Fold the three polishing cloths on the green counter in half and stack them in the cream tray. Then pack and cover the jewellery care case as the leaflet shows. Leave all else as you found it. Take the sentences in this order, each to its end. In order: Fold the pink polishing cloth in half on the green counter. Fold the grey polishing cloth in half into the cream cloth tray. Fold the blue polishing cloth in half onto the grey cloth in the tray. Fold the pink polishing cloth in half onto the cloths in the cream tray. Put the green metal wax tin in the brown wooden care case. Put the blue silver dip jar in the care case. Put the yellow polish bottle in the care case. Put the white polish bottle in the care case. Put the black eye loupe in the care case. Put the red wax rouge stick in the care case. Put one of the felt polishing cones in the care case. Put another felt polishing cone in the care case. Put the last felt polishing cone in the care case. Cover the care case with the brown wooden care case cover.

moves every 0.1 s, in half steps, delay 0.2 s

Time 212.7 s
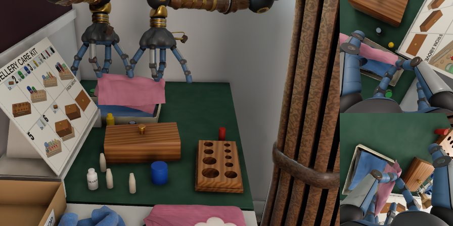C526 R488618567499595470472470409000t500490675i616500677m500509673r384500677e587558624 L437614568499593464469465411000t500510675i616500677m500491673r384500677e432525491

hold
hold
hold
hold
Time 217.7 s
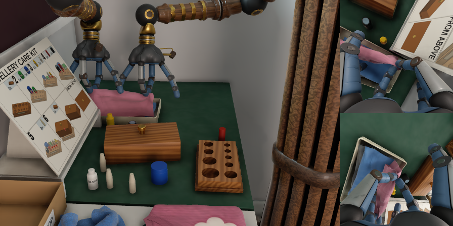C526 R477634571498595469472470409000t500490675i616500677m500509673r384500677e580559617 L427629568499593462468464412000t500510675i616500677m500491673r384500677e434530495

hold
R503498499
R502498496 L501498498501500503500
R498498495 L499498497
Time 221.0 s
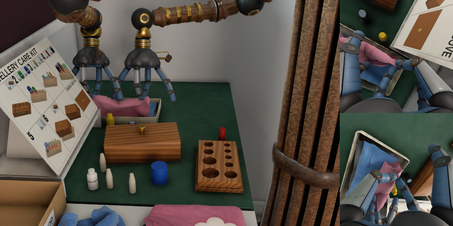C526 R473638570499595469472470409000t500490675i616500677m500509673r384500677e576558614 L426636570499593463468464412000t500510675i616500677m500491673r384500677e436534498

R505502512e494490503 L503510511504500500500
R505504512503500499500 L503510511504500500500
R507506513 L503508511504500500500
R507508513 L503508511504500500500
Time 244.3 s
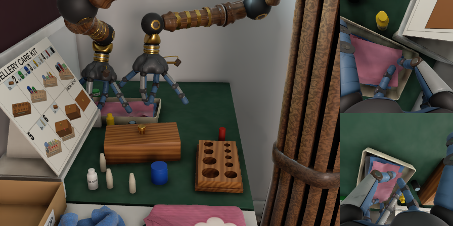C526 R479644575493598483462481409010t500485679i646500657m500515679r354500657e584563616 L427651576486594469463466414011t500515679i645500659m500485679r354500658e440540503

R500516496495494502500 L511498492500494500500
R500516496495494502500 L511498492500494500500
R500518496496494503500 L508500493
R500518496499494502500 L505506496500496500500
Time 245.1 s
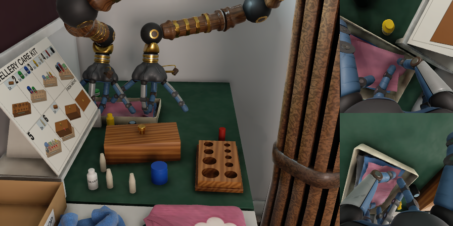C526 R478652573494597477472476407010t500485679i646500657m500515679r354500657e583565612 L429652573488594468470466411011t500515679i645500659m500485679r354500658e441542500

L503498499
R503498499
hold
hold
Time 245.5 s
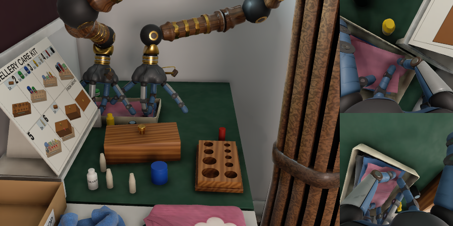C526 R477653573494597477472476407010t500485679i646500657m500515679r354500657e582565612 L430653573488594468470466411011t500515679i645500659m500485679r354500658e441543500

R501498498 L502498501
R499498497500502500500 L499498502500502500500
R498498495500504500500 L497496505500504500500
R497496494499506502500 L496496507500506500500e499492520
R495496493499508502500 L495498509498506499500
R495498493500508500500 L495498509500506500500
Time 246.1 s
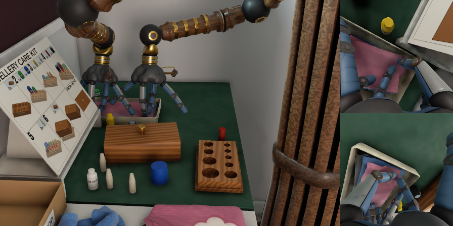C526 R477653572493597477471476407010t500485679i646500657m500515679r354500657e582565612 L429653574488594468468466411010t500515679i645500659m500485679r354500658e441543501

R495500493502506501500 L496496507500506500500
R494498495502506501500 L495496504500506500500
R497498496500506500500 L497498505500506500500
R499498497 L500498504
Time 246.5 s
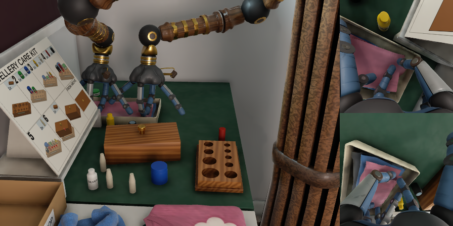C526 R475653571492597477466476409010t500485679i646500657m500515679r354500657e581566610 L427653576487594468464466413010t500515679i645500659m500485679r354500658e441541504

R502498496
hold
hold
hold
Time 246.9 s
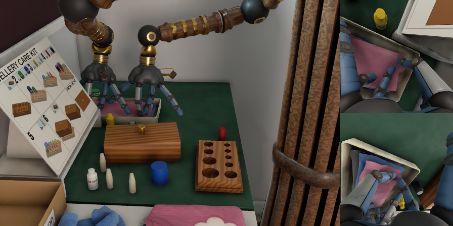C526 R474653570491597478463476410010t500485679i646500657m500515679r354500657e580566610 L426653577486594468461466414010t500515679i645500659m500485679r354500658e441541505

R503498499499502502500 L501496498500502500500
R501498498499504502500 L500496500500504500500
R502498496 L502496501502504501500
R502500496500504500500 L502496501502504501500
R500500496502504501500 L499496502500504500500
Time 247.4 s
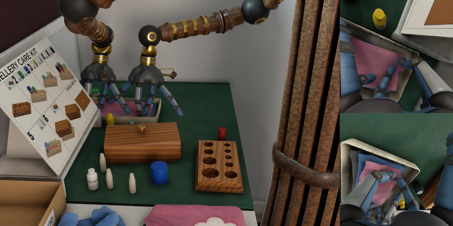C526 R474653570490597477462475411010t500485679i646500657m500515679r354500657e581566610 L426653576486594469460466415010t500515679i645500659m500485679r354500658e440541504

R500498496502504501500 L498496504499504502500
R500498496500504500500 L500498504499504502500
R499498497500504500500 L500498504500504500500
R497498496499504502500 L500498504500504500500
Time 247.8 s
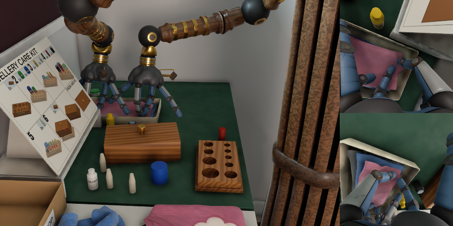C526 R473653569490597478460476412010t500485679i646500657m500515679r354500657e581566609 L426653577485594469458466416010t500515679i645500659m500485679r354500658e440540505

R497498496499504502500e491494500 L500496504500504500500
R498498495500504500500 L499496506500504500500
R497496496500504500500 L496498507500504500500
R497498496500504500500 L496498507500504500500
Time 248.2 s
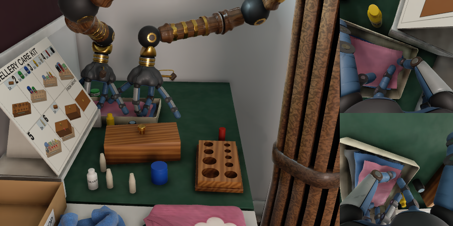C526 R472653569489597478457475413010t500485679i646500657m500515679r354500657e580566609 L425653578484594470455466417010t500515679i645500659m500485679r354500658e440540506

R497498496500506500500 L499498506502504501500
L502496505
hold
hold
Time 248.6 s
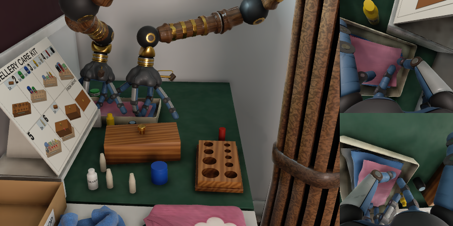C526 R471653568488597478454475415010t500485679i646500657m500515679r354500657e579566608 L424653580483594471453466419010t500515679i645500659m500485679r354500658e441540507

L503498499
hold
L504496497
L504494497
R503500499 L503490495499502502500
L502486492
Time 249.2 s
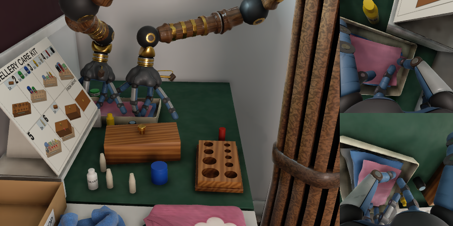C526 R471653568488597478453475415010t500485679i646500657m500515679r354500657e579566608 L424653580483594471452466419010t500515679i645500659m500485679r354500658e441540507

R503500499500498500500 L502488488498500499500
R503500499 L502494483498498499500
R503502499 L501498480500498500500
L501498480500498500500
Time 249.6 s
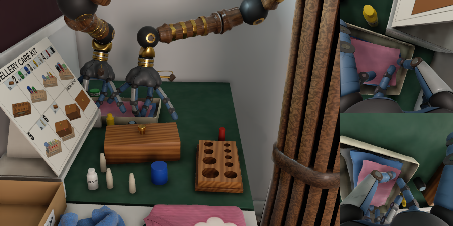C526 R471653568488597478454475415010t500485679i646500657m500515679r354500657e579566608 L424651579482594470452465419010t500515679i645500659m500485679r354500658e440538505

R503500499t500500499 L502502483500498500500
R503502499 L503506490
L503508495
L502508496
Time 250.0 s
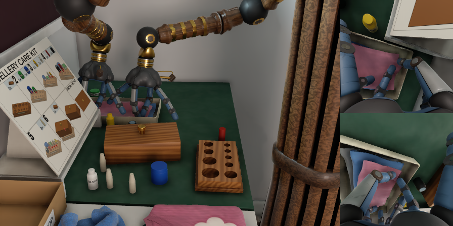C526 R471654568488597478454475415010t500485679i646500657m500515679r354500657e579566608 L423651575483594470453465419010t500515679i645500659m500485679r354500658e439539502

Rt500499501
L503500499
hold
Rt500499501
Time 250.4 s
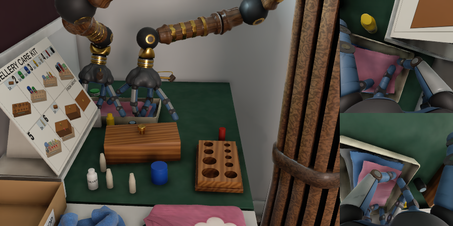C526 R471654568488597478454475415009t500486678i646500657m500515679r354500657e579566608 L423653574483594470453465419010t500515679i645500659m500485679r354500658e439540502

Lm499501499
hold
L502498501
L498498504500502500500
Rt500498501 L496498507500504500500e501494516
L495496509500504500500m500499501
L495496509500504500500
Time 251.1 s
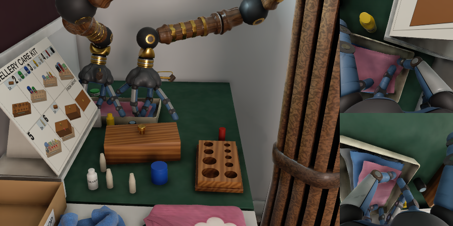C526 R471654568488597478454476415009t500486679i646500657m500515679r354500657e579566608 L423653575483594470452465419009t500515679i645500659m500486678r354500658e440540502

L495498509502504501500
L496498507502504501500
L497496505500504500500
L499496506
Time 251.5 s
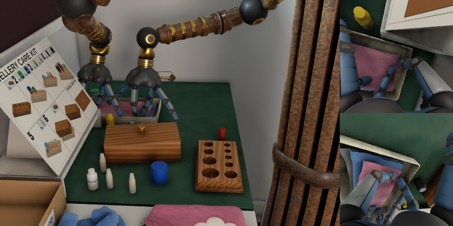C526 R471654568488597478454475415009t500486679i646500657m500515679r354500657e579566608 L421653577482594471450466421010t500515679i645500659m500485679r354500658e439539504

L500498504500502500500
Rt500498502
hold
hold
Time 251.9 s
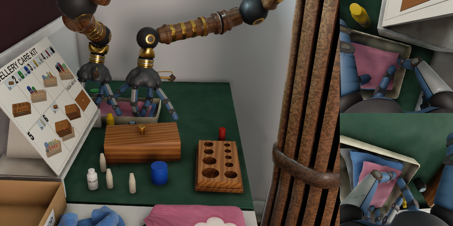C526 R471654568488597478454475415009t500486679i646500657m500515679r354500657e579566608 L420653578482594471448466422010t500515679i645500659m500485679r354500658e440539505

Rt500497501
hold
L502498501
L502498505500502500500
L501496507
L500496509501504503500
L500496509
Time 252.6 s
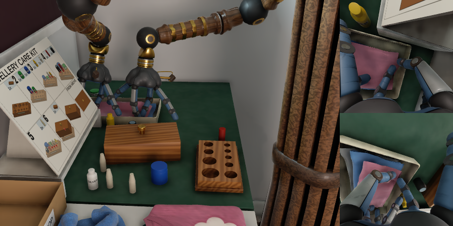C526 R471654568488597478454476415010t500485679i646500657m500515679r354500657e579566608 L420653579481594471448466422010t500515679i645500659m500485679r354500658e440539506

Rt500497501 L503498508500502500500
L502498505500502500500
hold
L502496501
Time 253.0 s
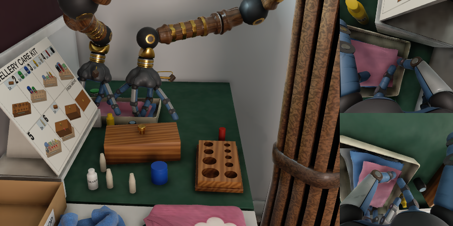C526 R471654568488597478454475415010t500485679i646500657m500515679r354500657e579566608 L420653581480594472446466423010t500515679i645500659m500485679r354500658e440538507

hold
hold
hold
R503498499t500498501 L503496499
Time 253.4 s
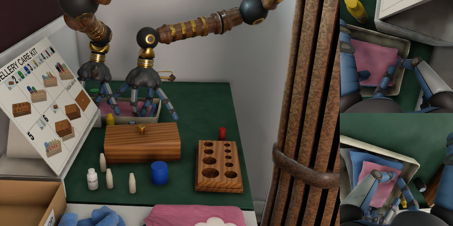C526 R471654568488597478454475415010t500485679i646500657m500515679r354500657e579566608 L420653581480594472446466423010t500515679i645500659m500485679r354500658e440538508

R503494499 L503492499
R503486499 L503484499500502500500
R503480499502502501500 L504480500
R502476501t500501500 L504476502501500498500
R502474501501500498500 L504476502
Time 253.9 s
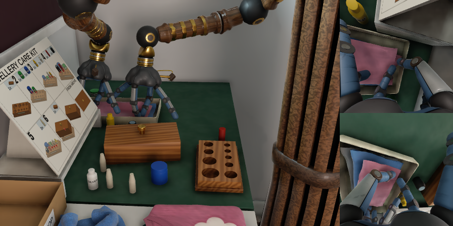C526 R471652568488597479454476415012t500483680i646500657m500515679r354500657e579566608 L420651581480594472445466424010t500515679i645500659m500485679r354500658e440538507

R503472504t500502499 L505476503503498499500
R504474505504500497500 L506476505504498497500
R505474507505500498500 L508476506505496496500e496490500
R507476508505500498500 L510476507507496495500
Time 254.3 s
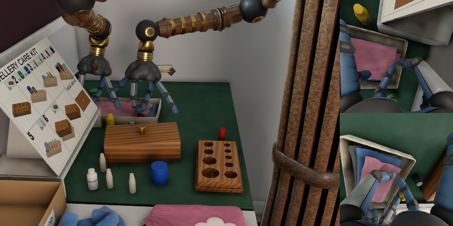C526 R471647568489597480453477415010t500485679i646500657m500515679r354500657e579564610 L420646582481595474445468423010t500515679i645500659m500485679r354500658e438536506

R505478512504500497500 L512478508507496495500
R506480510504500497500 L510480507506496497500
R505484507504500497500 L508486506506496497500
R504490505 L505490503
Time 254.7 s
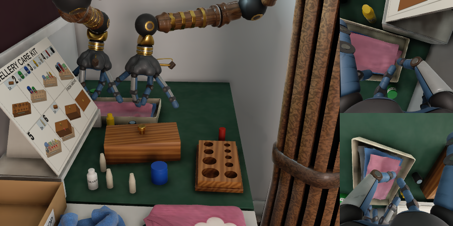C526 R471642571491598483453481414010t500485679i646500657m500515679r354500657e578562611 L422642584485596478447473420010t500515679i645500659m500485679r354500658e437534503

hold
R504498502
hold
L504498500
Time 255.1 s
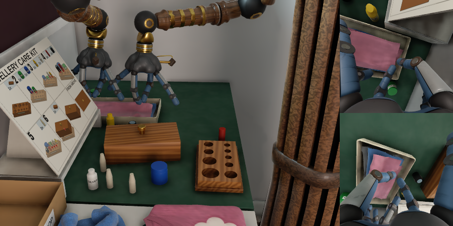C526 R472641571492598485453482414010t500485679i646500657m500515679r354500657e578561612 L423640585487597480447476418010t500515679i645500659m500485679r354500658e437533502

hold
hold
R508496502503500499500 L501496503501500498500
R517492506 L502492505
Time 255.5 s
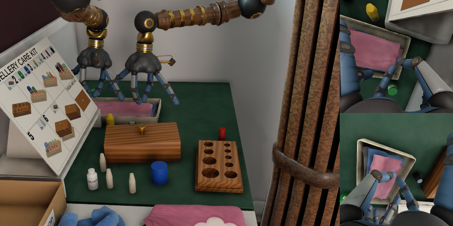C526 R472641572492598485453482414010t500485679i646500657m500515679r354500657e578561612 L423640585487597480447476419010t500515679i645500659m500485679r354500658e437533502

R529486513502500496500e513494518 L503488513503502495500
R542482519503500495500 L504484518504504493500
R552478527503500495500 L502482521505504491500
R557478529503500495500 L502482526507504490500
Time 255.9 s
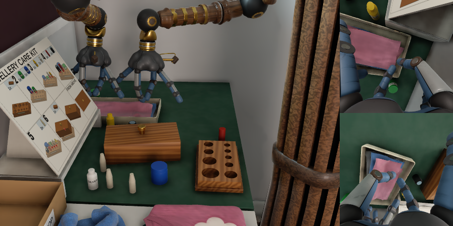C526 R476639574493599487452485413010t500485679i646500657m500515679r354500657e580561614 L423639587490598481446479419010t500515679i645500659m500485679r354500658e437533502

R559480530504502493500 L501482528507504490500
R559484530504502493500 L501482525506506492500
R559488530504502493500e536498526 L500484527505506494500
R560490531505502496500e539498525 L500486527505506496500
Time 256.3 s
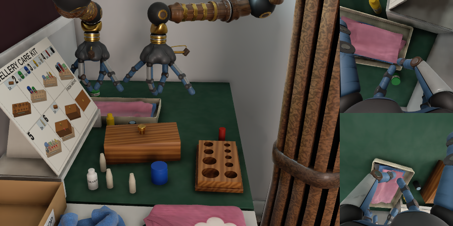C526 R488634581497599489451489414010t500485679i646500657m500515679r354500657e589562620 L423636593496599486442486420010t500515679i645500659m500485679r354500658e437533504

R560492533505502496500e544502523 L501488528506506497500
R560496531504502497500e546506519 L501488528505506498500
R560500531504502497500e549506519 L500490527505506498500
R560500533504504497500 L499492529507506499500
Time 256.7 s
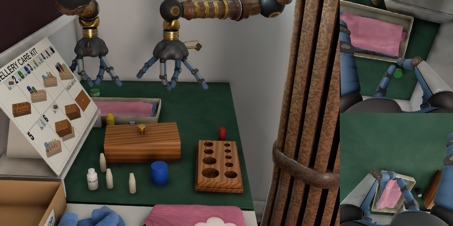C526 R501633588499600492449493414010t500485679i646500657m500515679r354500657e599563626 L422633599499599490438492422010t500515679i645500659m500485679r354500658e437532507

R560500533504504497500 L499492529507506499500
R560500533505504498500 L499492529504506500500e508496529
R560502533505506498500 L497492528504506500500e507492530
R560506531504506497500 L498492530506508501500
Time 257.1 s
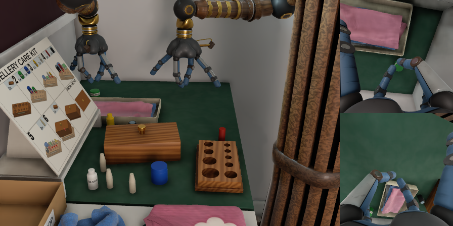C526 R514633595499600495447495415010t500485679i646500657m500515679r354500657e612565630 L422632606500600494434496425010t500515679i645500659m500485679r354500658e438532510

R560508531503506499500 L496494529506508501500
R560508533504508500500 L497496528506508501500
R554508530504508497500 L498496526504508500500
R545508526504506497500 L497494523504506500500
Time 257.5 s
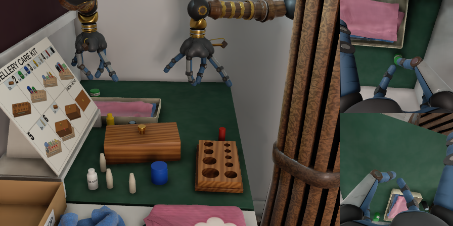C526 R526635603499600498443498418010t500485679i646500657m500515679r354500657e626567631 L420631613500600497430498429010t500515679i645500659m500485679r354500658e439531515

R533506519 L498496517504504500500
R522504509 L500498509
R512502504
hold
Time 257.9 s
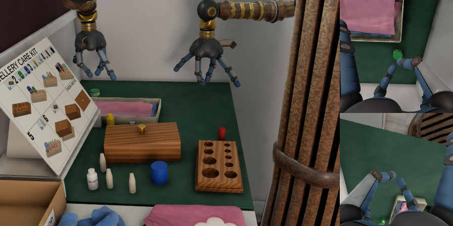C526 R535636608500600500440500420010t500485679i646500657m500515679r354500657e636567632 L419630618501600500427501432010t500515679i645500659m500485679r354500658e440531518

R503498499500502500500
hold
hold
Lm500499500
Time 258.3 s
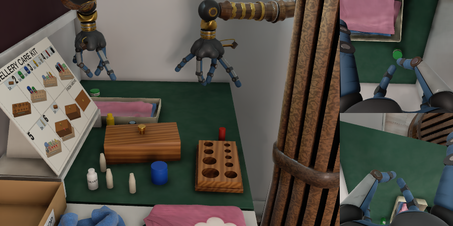C526 R536636608500600500439500421010t500485679i646500657m500515679r354500657e637567632 L419631618500600500427501432010t500515679i645500659m500485679r354500658e440531519

Lt500513505i496500503m500486505r505500504
Lt500537510i485500511m500455510r516500512
Lt500571506i478500515m500431506r528500518
Lt500570498i474500513m500421495r530500517
Lt500554492i484500507r522500511
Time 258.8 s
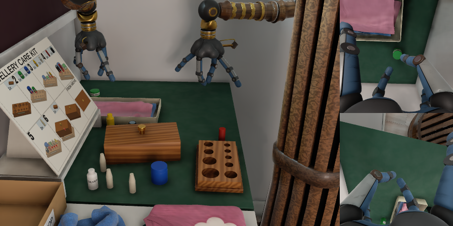C526 R536636608500600500439500421010t500485679i646500657m500515679r354500657e637567632 L419631618500600501427501432060t500540687i633500668m500460687r363500665e440531519

Lt500529491i491500502m500468491
Lt500514495i497500500
Lt500506497
hold
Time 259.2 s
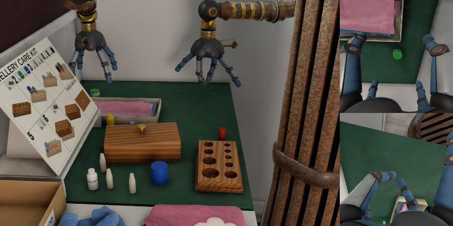C526 R536636608500600500439500421010t500485679i646500657m500515679r354500657e637567632 L419631618500600500427501432190t500604682i612500679m500395681r389500679e440531519

Lt500492500i496500500m500503500r504500500
Lt500487500i491500500m500509500r509500500
L503498499t500488500i489500500m500512500r511500500
Lt500492500i489500500m500511500r510500500
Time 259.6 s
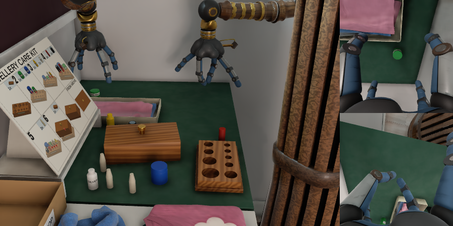C526 R536636608500600500439500421010t500485679i646500657m500515679r354500657e637567632 L419631618500600500427501432193t500605679i607500679m500393679r393500679e440531519

Lt500495500i489500500m500511500r510500500
Lt500496500i489500500m500511500r510500500
Lt500496500i489500500m500511500r510500500
Lt500494500i489500500m500511500r510500500
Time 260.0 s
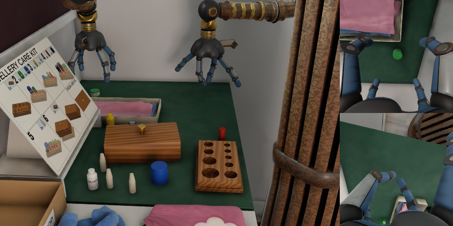C526 R536636608500600500439500421010t500485679i646500657m500515679r354500657e637567632 L419631618500600501427501432166t500594679i593500679m500407679r406500679e440531519

Lt500493500i489500500m500511500r510500500
Lt500492500i489500500m500511500r510500500
Lt500492500i489500500m500511500r511500500
Lt500492500i489500500m500511500r511500500
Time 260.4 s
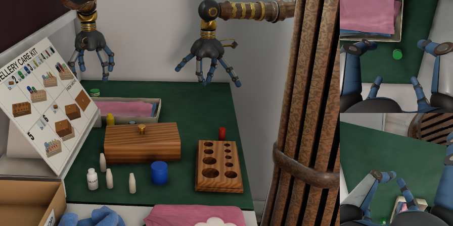C526 R536636608500600500439500421010t500485679i646500657m500515679r354500657e637567632 L419631618500600500427501432146t500586679i580500679m500421679r418500679e440531519

Lt500492500i488500500m500512500r511500500
Lt500491500i488500500m500512500r511500500
Lt500491500i488500500m500512500r512500500
Lt500490500i488500500m500513500r512500500
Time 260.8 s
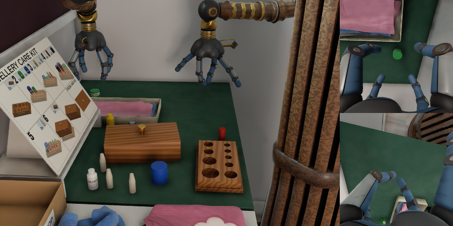C526 R536636608500600500439500421010t500485679i646500657m500515679r354500657e637567632 L419631618500600500427501432122t500576679i566500679m500434679r431500679e440531519

Lt500488500i487500500m500513500r513500500
Lt500488500i487500500m500513500r513500500
Lt500488500i487500500m500513500r513500500
Lt500487499i493500499m500506499r513500499
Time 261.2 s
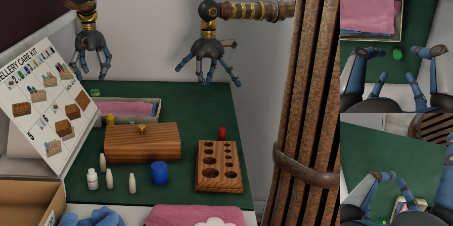C526 R536636608500600500439500421010t500485679i646500657m500515679r354500657e637567632 L419631618500600500427501432098t500565679i554500679m500447679r444500679e440531519

Lt500487499i494500499m500506499r507500499
Lt500487500i496500500r506500500
Lt500499500i498500500m500502500r502500500
Lt500497498i490500497m500510497r511500497
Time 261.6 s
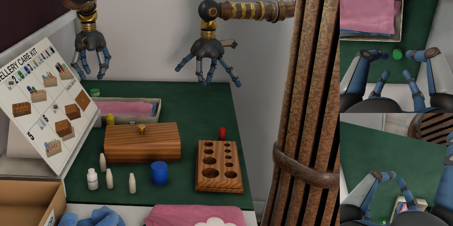C526 R536636608500600500439500421010t500485679i646500657m500515679r354500657e637567632 L419631618500600500427501432068t500547679i542500679m500459679r458500679e440531519

Lt500497500i499500500m500501500r501500500
Lt500495499i495500498m500504498r505500498
Lt500490498i489500496m500510496r511500496
Lt500500501i502500501m500497501r497500501
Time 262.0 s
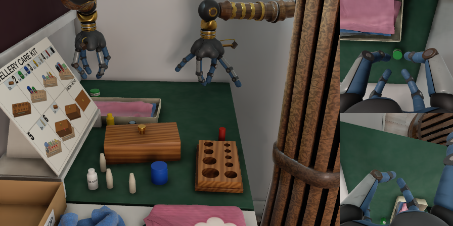C526 R536636608500600500439500421010t500485679i646500657m500515679r354500657e637567632 L419631618500600500427501432057t500542678i536500678m500464677r464500678e440531519

L503498499t500499500i499500500m500501500r501500500
L503500499t500502502i508500503m500492503r491500503
L503502499i505500502
L503504499m500496502
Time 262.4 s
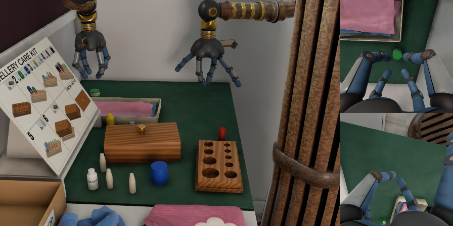C526 R536636608500600500439500421010t500485679i646500657m500515679r354500657e637567632 L419631618500600500427501432053t500538678i534500677m500466677r466500677e440531519

L503504499
L503504499499502502500
L503502499
L503502499500500500500
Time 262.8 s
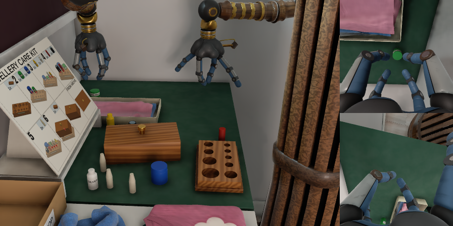C526 R536636608500600500439500421010t500485679i646500657m500515679r354500657e637567632 L419632618500600500427500432057t500538679i538500679m500461679r461500679e441532519

L503504499
L503504499
L503504499
L501504498
